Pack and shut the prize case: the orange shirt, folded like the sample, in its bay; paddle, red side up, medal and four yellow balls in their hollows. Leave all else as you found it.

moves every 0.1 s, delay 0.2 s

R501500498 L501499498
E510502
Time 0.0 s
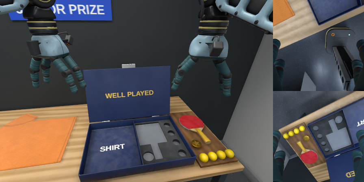C527 R544540335500600500404500527112t519434631i519566631m481566631r481434631e558516266 L444540340500600500596500473112t519566631i519434631m481434631r481566631e410510275 E515526

E535507
E570514
E601520
E618524
E615524
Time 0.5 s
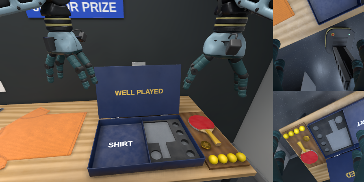C528 R561539327500600500409500542112t519434631i519566631m481566631r481434631e564515256 L463539347500600500591500458112t519566631i519434631m481434631r481566631e419509289 E525528

E593519
E558512
hold
hold
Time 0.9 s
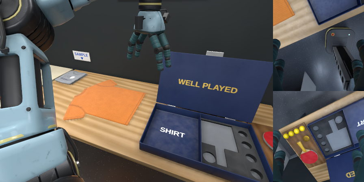C533 R596537294499600500434500575112t519434631i519566631m481566631r481434631e570514228 L515537353500600500566500425112t519566631i519434631m481434631r481566631e451507317 E549533

hold
hold
hold
hold
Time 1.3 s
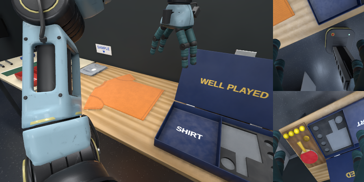C535 R603537284499600500442500582112t519434631i519566631m481566631r481434631e570513222 L527537351500600500558500418112t519566631i519434631m481434631r481566631e461507322 E554534

E498503
E489521
E474551
E459582
E451599
E454593
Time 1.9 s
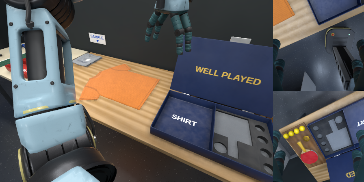C541 R599535291499600500438500578112t519434631i519566631m481566631r481434631e570511226 L520534353500600500563500422112t519566631i519434631m481434631r481566631e455504320 E551541

E467566
hold
hold
hold
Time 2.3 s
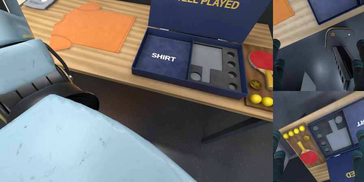C561 R586527312499600500425500566112t519434631i519566631m481566631r481434631e570503244 L498527359500600500575500434112t519566631i519434631m481434631r481566631e440497315 E541561

hold
hold
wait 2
B501503501
B502508504
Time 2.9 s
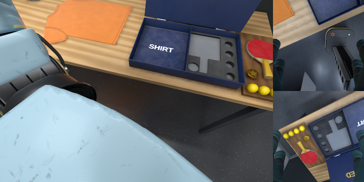C563 R585527314499600500424500565112t519434631i519566631m481566631r481434631e569503245 L496527360500600500576500436112t519566631i519434631m481434631r481566631e438497315 E540563

B504515507
B506522511
B508529514
B509535517
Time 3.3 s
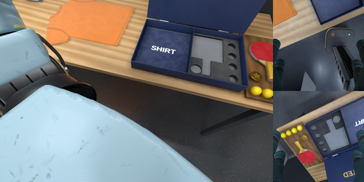C563 R585527314499600500424499565112t519434631i519566631m481566631r481434631e569503245 L496527360500600500576500436112t519566631i519434631m481434631r481566631e439497315 E540563

B511541520
B512547523
B513552525
B514556527
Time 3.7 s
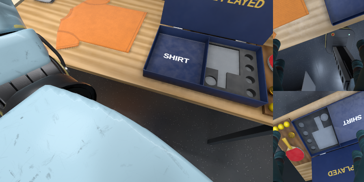C563 R585527314499600500424500565112t519434631i519566631m481566631r481434631e569503246 L496527360500600500576500436112t519566631i519434631m481434631r481566631e438497315 E540563

L498500500 B515559529
B516562531
B517565532
B517566532
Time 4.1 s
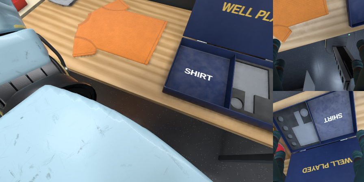C563 R585527314499600500424500565112t519434631i519566631m481566631r481434631e569503245 L496527360500600500576500436112t519566631i519434631m481434631r481566631e438497315 E540563

B517567532
B516567532
B516566532
B516564532
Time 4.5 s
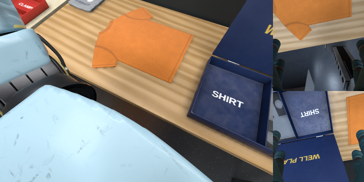C563 R585527314499600500424500565112t519434631i519566631m481566631r481434631e571503241 L496527360500600500576500436112t519566631i519434631m481434631r481566631e441497312 E540563

B516561530
B515558528
B514555527
B513551525
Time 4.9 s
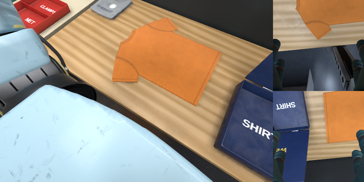C563 R585527313500600500424500565112t519434631i519566631m481566631r481434631e572503241 L496527359500600500576500436112t519566631i519434631m481434631r481566631e441497312 E540563

B512545522
B510539519
B509533516
B507527513
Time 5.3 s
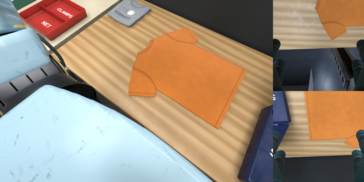C563 R585527313500600499424500565112t519434631i519566631m481566631r481434631e571503242 L496527359500600500576500436112t519566631i519434631m481434631r481566631e441496313 E540563

B506521510
B504514507
hold
hold
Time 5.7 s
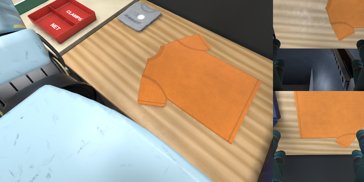C563 R586527313500600500424500565112t519434631i519566631m481566631r481434631e570503244 L496527359500600500576500436112t519566631i519434631m481434631r481566631e439496314 E540563

hold
hold
hold
hold
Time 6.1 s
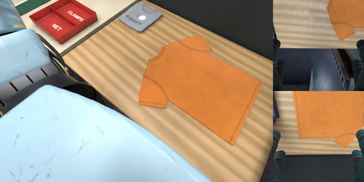C563 R585527314499600500424500565112t519434631i519566631m481566631r481434631e569503246 L496527359500600500576500435112t519566631i519434631m481434631r481566631e438496315 E540563

hold
hold
hold
R500500497 E495497
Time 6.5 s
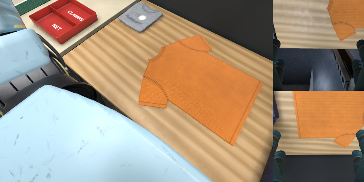C563 R585527314500600500424500565112t519434631i519566631m481566631r481434631e570503245 L496527360500600500576500436112t519566631i519434631m481434631r481566631e439497315 E540563

E474489
E442475
E410462
E391455
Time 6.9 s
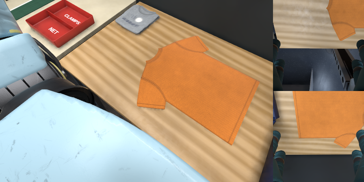C561 R578528320500600500418500558112t519434631i519566631m481566631r481434631e568504250 L485528358500600500582500442112t519566631i519434631m481434631r481566631e432497309 E535561

E393456
E415465
hold
hold
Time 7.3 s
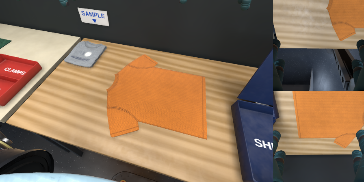C551 R534531342500600499402500519112t519434631i519566631m481566631r481434631e554507275 L434531338500600500598500482112t519566631i519434631m481434631r481566631e406500271 E511551

hold
hold
hold
hold
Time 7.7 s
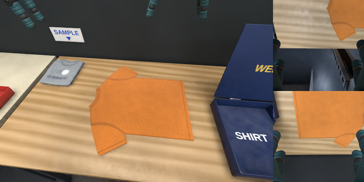C549 R525532344500600499401500510112t519434631i519566631m481566631r481434631e551508279 L425532332500600500599500490112t519566631i519434631m481434631r481566631e403501262 E506549

hold
L500500498
L494500497
L483502493501502500500
L468506487501504500500e483508485
L453513480501507500500e475513476
L441522474500510499500e468520470
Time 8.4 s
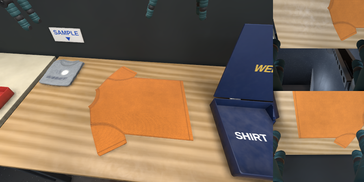C549 R525532344500600499401500510112t519434631i519566631m481566631r481434631e550508278 L421532330500600501599500488112t519566631i519434631m481434631r481566631e400503260 E506549

L437533469500515498500e462530466
L440548466499521496500e459541466
L452563467498529494500e458554470
L472578472497540492500e461564480
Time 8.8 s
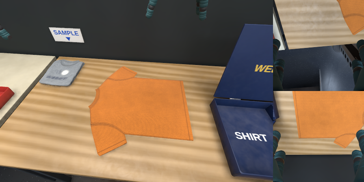C549 R525532344500600499401500510112t519434631i519566631m481566631r481434631e551508279 L401542322503600501597497474112t519566631i519434631m481434631r481566631e388511249 E506549

L501594481497554489500e465577495
L535604490498570487500e473585512
L571603497501584486500e484586532
Re498502501 L600589499505594486500e498582550
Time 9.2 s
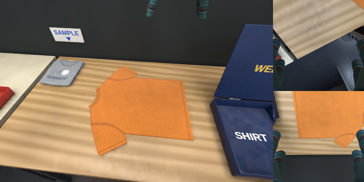C549 R525532344500600499401500510112t519434631i519566631m481566631r481434631e551508279 L397570315514599494569486429112t519566631i519434631m481434631r481566631e377535245 E506549

L618569496509599488500e511572563
L623548490513601490500e523557569
L619531482516599494500e532536571
L606519475517593497500e536520566
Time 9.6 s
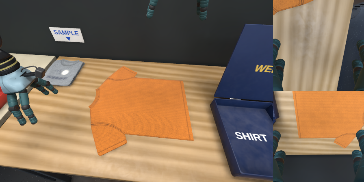C549 R525532344500600499401500510112t519434631i519566631m481566631r481434631e551508278 L430596314515598484470490405112t519566631i519434631m481434631r481566631e378559262 E506549

L588511471516584499500e538506559
L568507471514572501500e534498548
L550504474512557502500e529494537
L533502480509541502500e521494525
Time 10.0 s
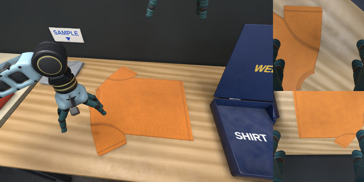C549 R525532344500600499401500510112t519434631i519566631m481566631r481434631e551507278 L458601307505599491407501463112t519566631i519434631m481434631r481566631e386564278 E506549

L519501487506525502500e513497515
L509500493e506498507
hold
hold
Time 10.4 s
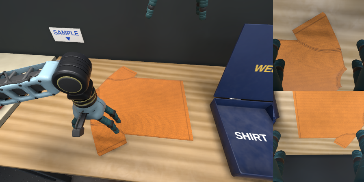C549 R525532344500600499401500510112t519434631i519566631m481566631r481434631e550508279 L468602301500600500400500509112t519566631i519434631m481434631r481566631e395562289 E506549

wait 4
L501499498
hold
hold
hold
R503503496t500509500i500491500m500491500r500509500
R504508494t500512500i500488500m500488500r500512500
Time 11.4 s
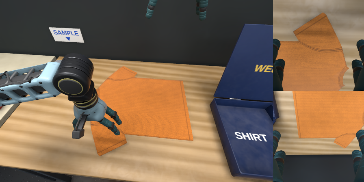C549 R525532344500600499401500510112t519434631i519566631m481566631r481434631e550508279 L469602301500600500400500510112t519566631i519434631m481434631r481566631e395562289 E506549

R507513491t500511500i500489500m500489500r500511500e524489492
R509518488t500511499i500490499m500490499r500510499e532489491
R511523485t500511500i500489500m500489500r500511500e538490491
R512527482t500511500i500489500m500489500r500511500e539490488
